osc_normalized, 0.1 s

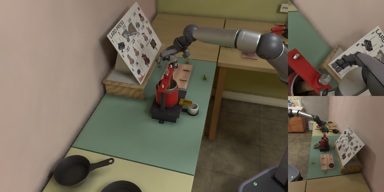R 487 -490 243, 0 0 -100, 70 -72 0, 49, tips 13 9 104, 20 70 105, 5 70 105, -8 34 55. Base. Camera 1021 376 943, -33 -69 -65, -88 46 -5

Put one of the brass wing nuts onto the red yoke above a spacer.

[-0.019, -0.016, 0.015, 0.001, 0.000, -0.028, -0.23, 0.000, 0.000, 0.000, 0.000, 0.006, 0.000, 0.000, 0.000, 0.000, 0.000, 0.000, 0.000, 0.000, 0.000, 0.000]
